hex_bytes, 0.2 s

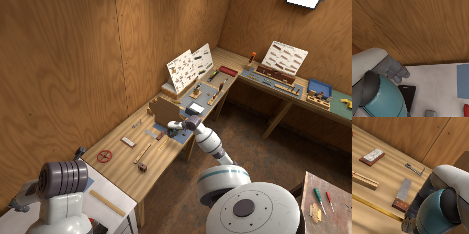R 76 1092 859, -14 99 -1, -83 -11 54, 0, tips 23 47 153, 25 67 156, 9 56 79. L -333 653 206, 0 100 0, 100 0 5, 119, tips 22 14 152, 30 -130 154, 6 -130 154. Base. Camera 1191, 8 72 69, 99 -11 0

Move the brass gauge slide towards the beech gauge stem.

7D46DC94281781C7F0FFD800800800800800800800800800800800800800800800000800800800800800800800800800800800800
